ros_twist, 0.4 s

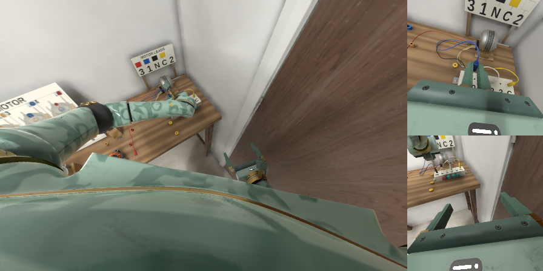R 311 -98 131, 84 42 -34, 49 -86 15, 110. L 533 274 133, 60 60 -53, 71 -70 0, 10. Base. Camera 92 12 674, 43 9 -90, 19 -98 0

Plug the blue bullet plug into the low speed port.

right_twist: {linear: {x: 0.000, y: 0.000, z: 0.000}, angular: {x: 0.00, y: 0.00, z: 0.00}}
right_gripper: {position: 0.110}
left_twist: {linear: {x: 0.078, y: -0.067, z: -0.105}, angular: {x: 0.21, y: -0.18, z: -0.01}}
left_gripper: {position: 0.000}
cmd_vel: {linear: {x: 0.000, y: 0.000}, angular: {z: 0.000}}
